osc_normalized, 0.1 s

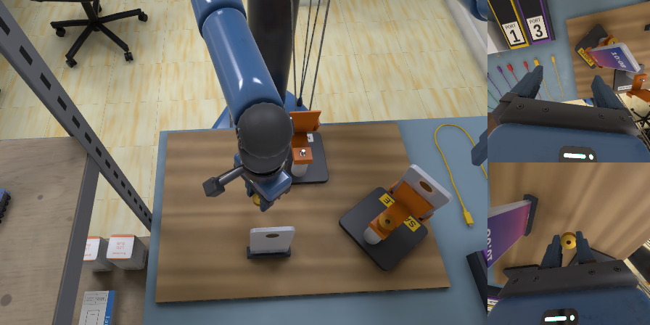R 580 -92 910, 0 0 -100, -81 -59 0, 29. L 622 269 1086, 10 -2 -99, -35 -93 -2, 94. Base. Camera 838 -128 1509, -49 1 -87, 5 100 -1

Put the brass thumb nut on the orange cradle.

[-0.037, 0.041, 0.077, 0.000, -0.003, 0.116, 0.57, 0.000, 0.000, 0.000, 0.000, 0.000, 0.000, -1.00, 0.000, 0.000, 0.000]
